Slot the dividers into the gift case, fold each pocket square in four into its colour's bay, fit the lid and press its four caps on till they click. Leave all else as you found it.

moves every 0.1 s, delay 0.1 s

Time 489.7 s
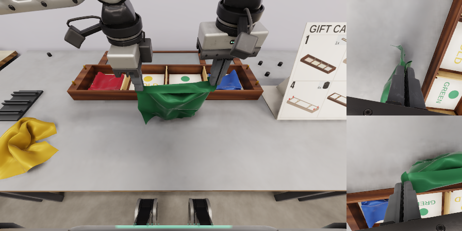C552 R526561317500600508400501491002e588484282 L477565318500600509499491600003e408514296 E500552

R500523480 L500521483499500500500
R500523480 L500520483
R500524481499500500500 L500520483499501500500
R500524481 L500520484
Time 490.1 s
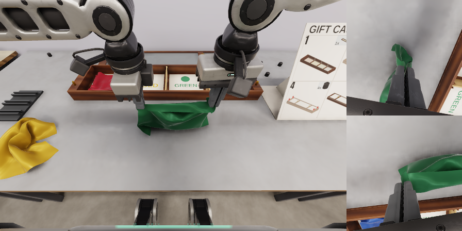C552 R526571308500600508400501491002e587485284 L477575310500600508499492600003e406519296 E500552

R500524480 L500521484499500500500
R500524480e498509509 L500521483
R500524480499500500500e499513511 L500521483
R500523481 L500520484
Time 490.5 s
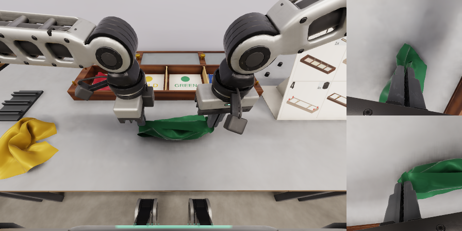C552 R526582300500600507400501491002e586489288 L477584303500600506499494600003e406523296 E500552

R500523480499500500500e495513512 L500520484499500499500
R499522481e498518514 L500520484
R500521482499500500500 L500520484499500500500
R500520483498500500500 L500519484498500500500
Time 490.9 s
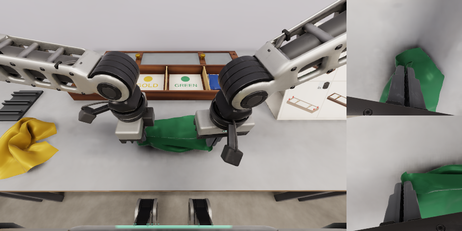C552 R526592291500600505400501491002e583495293 L478593296501600505499495600003e406528297 E500552

R500519484497500500500 L500518485497500500500
R500519485497500500500e498520511 L500517485497500500500
R500517486497500500514e503524511 L500516486497500500500
R500509492e503516506 L500510492
